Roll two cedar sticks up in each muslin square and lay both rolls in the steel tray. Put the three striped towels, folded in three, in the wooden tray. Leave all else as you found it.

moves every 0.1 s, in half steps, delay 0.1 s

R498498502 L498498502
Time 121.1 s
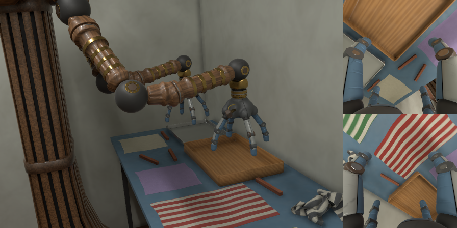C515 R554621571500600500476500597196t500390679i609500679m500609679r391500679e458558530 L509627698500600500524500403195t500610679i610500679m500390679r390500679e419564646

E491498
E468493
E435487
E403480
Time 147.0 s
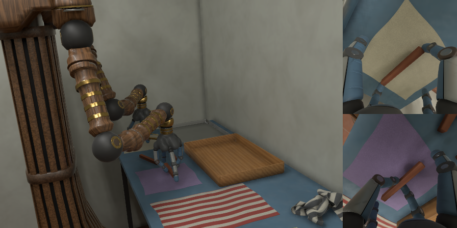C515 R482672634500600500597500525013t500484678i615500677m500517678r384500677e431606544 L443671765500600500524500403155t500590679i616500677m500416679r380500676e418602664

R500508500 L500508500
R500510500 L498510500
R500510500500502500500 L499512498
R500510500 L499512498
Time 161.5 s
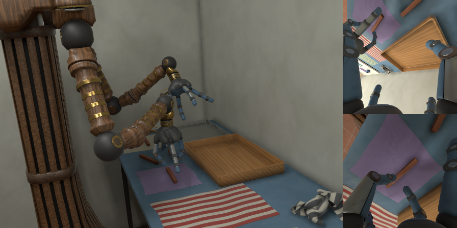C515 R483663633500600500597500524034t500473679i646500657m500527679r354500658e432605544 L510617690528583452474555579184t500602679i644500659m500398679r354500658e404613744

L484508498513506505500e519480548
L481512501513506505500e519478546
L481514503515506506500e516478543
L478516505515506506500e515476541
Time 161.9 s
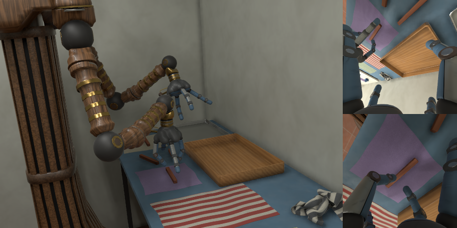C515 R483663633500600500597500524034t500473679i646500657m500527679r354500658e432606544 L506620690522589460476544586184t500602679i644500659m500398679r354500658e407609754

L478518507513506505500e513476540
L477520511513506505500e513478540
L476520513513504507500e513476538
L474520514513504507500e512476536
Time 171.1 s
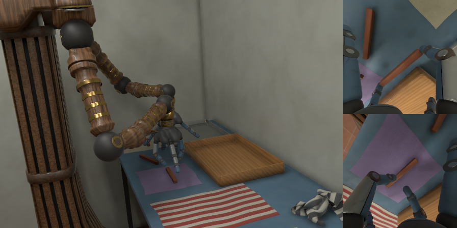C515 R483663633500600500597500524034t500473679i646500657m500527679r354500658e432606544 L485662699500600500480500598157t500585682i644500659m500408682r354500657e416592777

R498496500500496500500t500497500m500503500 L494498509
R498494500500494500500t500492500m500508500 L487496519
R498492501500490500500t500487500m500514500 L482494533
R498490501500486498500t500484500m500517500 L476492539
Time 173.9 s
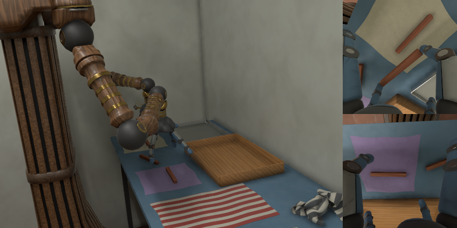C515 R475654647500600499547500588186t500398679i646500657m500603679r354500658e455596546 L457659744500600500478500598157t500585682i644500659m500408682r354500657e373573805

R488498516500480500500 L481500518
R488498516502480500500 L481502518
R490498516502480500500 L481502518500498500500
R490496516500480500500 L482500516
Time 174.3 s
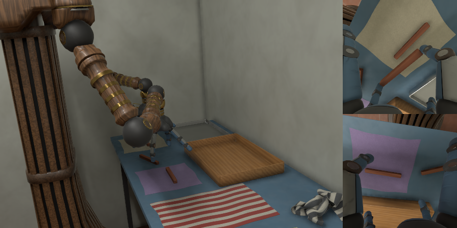C515 R473654651500600500532500595186t500398679i646500657m500603679r354500658e460595549 L453660748500600500478500598157t500585682i644500659m500408682r354500657e368571807

R487496517500480500500 L482500516e479496501
R487498517500480500500 L481502518
R488498516500480500500 L481502518
R488498516502480500500 L482500516500498500500
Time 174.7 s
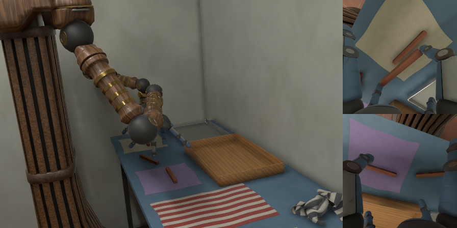C515 R470653656500600499514501599186t500398679i646500657m500603679r354500658e465594553 L448661753500600500478500597157t500585682i644500659m500408682r354500657e362569807

R488498516502480500500 L482500516
R488498516500480500500 L482500516
R488498516500480500500 L482502516
R488500516500480500500 L481502518
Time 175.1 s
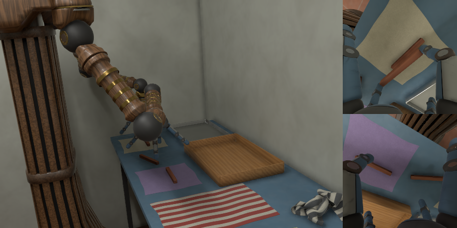C515 R468653659500600499500501600186t500398679i646500657m500603679r354500658e469593557 L445661757500600500477501597157t500585682i644500659m500408682r354500657e357566808

R488500516500480500500 L481502518502498500500
R488500516502480500500 L482500516
R490500516502480500500 L484502515
R487500517500480500500 L485504513
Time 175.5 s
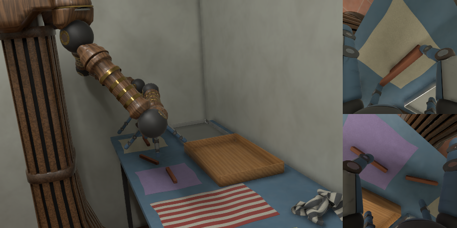C515 R466653663500600499484501599186t500398679i646500657m500603679r354500658e473592561 L441662761500600500476500597157t500585682i644500659m500408682r354500657e353563809

R484502523500480500500 L487506509
R482504531502480500500 L493508504
R481506534502480500500 L495508503
R479508536500480498500 L496508501
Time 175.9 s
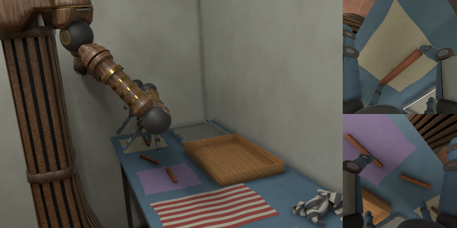C515 R462654670500600499469500595186t500398679i646500657m500603679r354500658e477591568 L439664763500600500476500597157t500585682i644500659m500408682r354500657e351563809

R478510538500480498500 L498508500
R478512538502480500500 L499510498
R478512538502480500500 L499510498
R479512536502480500500 L499510498
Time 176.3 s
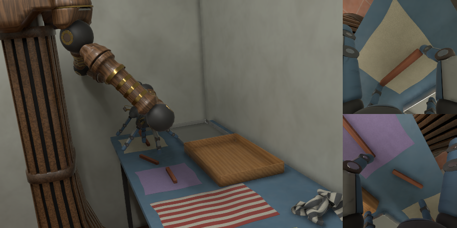C515 R457657680500600499452501588186t500398679i646500657m500603679r354500658e479592579 L439667764500600500476500597157t500585682i644500659m500408682r354500657e351564808

R478510538502480500500 L499510498
R479510536500480500500 L499510498
R483508529500484500500 L499508498
R489506520502490499500 L499504498
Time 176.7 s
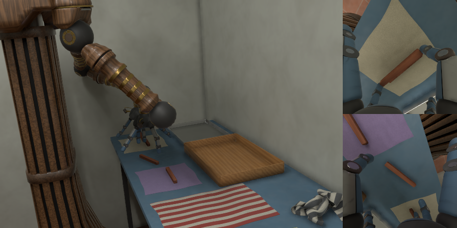C515 R453660687500600499441501581186t500398679i646500657m500603679r354500658e481592589 L439669763500600500476500597157t500585682i644500659m500408682r354500657e351565808

R494502509 L499500498
R496500499502498500500 Le497506495
hold
hold
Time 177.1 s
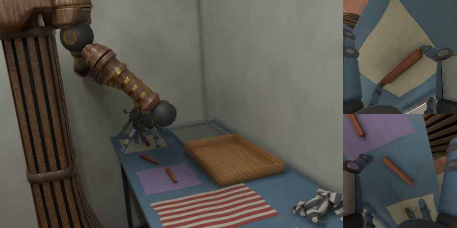C515 R452660689500600500438500578186t500398679i646500657m500603679r354500658e481592590 L439670763500600500476500597157t500585682i644500659m500408682r354500657e351566807

hold
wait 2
R499498496
L499498496
hold
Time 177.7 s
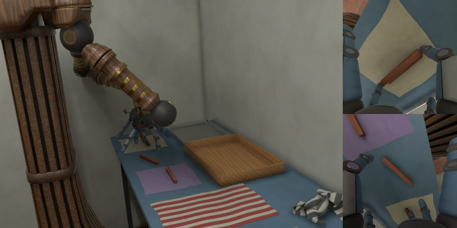C515 R452660689500600500438500578186t500398679i646500657m500603679r354500658e481592589 L439670763500600500476500597157t500585682i644500659m500408682r354500657e351566807

hold
hold
R499506498 L499500498
R499512496 L500502498
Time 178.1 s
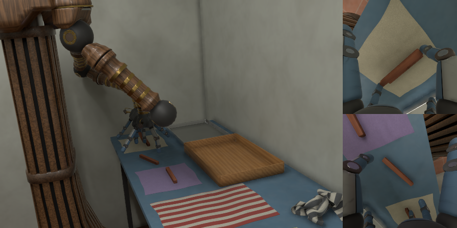C515 R453661689500600500438500578186t500398679i646500657m500603679r354500658e481592589 L439670763500600500476500597157t500585682i645500659m500408682r354500657e351566807

R499518496 L500504498
R499522498 L500504498
R499524498 L500506498
R500524498 L502506499
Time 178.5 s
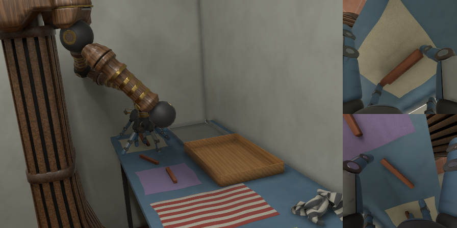C515 R453667689500600500438500578186t500398679i646500657m500603679r354500658e480593589 L439672763500600500476500597157t500585682i645500659m500408682r354500657e351566807

R501524496 L502504499
R499524496 L500504498
R499524498 L500506498
R499524498 L500508498
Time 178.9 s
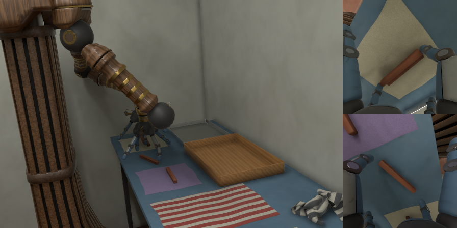C515 R453672689500600500438500578186t500398679i646500657m500603679r354500658e478594588 L440673763500600500476500597157t500585682i645500659m500408682r354500657e352567806

R499524498 L500512498
R499524498 L500514498
R499518498 L500510498
R499512498 L499506498
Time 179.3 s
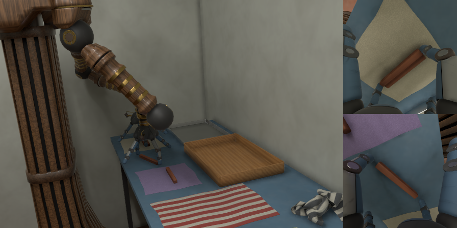C515 R453677689500600500438500578186t500398679i646500657m500603679r354500658e477595588 L440676763500600500476500597157t500585682i645500659m500408682r354500657e353569806

R499506498 L499504498
L499500498
hold
hold
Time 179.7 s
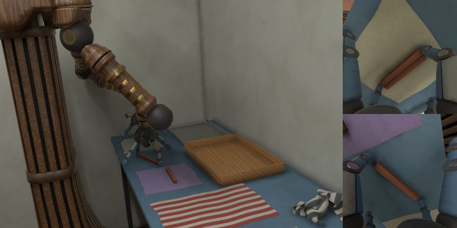C515 R453678689500600500438500578186t500398679i646500657m500603679r354500658e477595588 L440677763500600500476500597157t500585682i645500659m500408682r354500657e353569806

hold
Rt500503500m500497500 Lt500515497m500493497r500500499
Rt500508500m500491500 Lt500521496m500487496
Rt500511500m500488500 Lt500520496m500487496r498500498
Rt500509500m500488500 Lt500507499m500494499r497500497
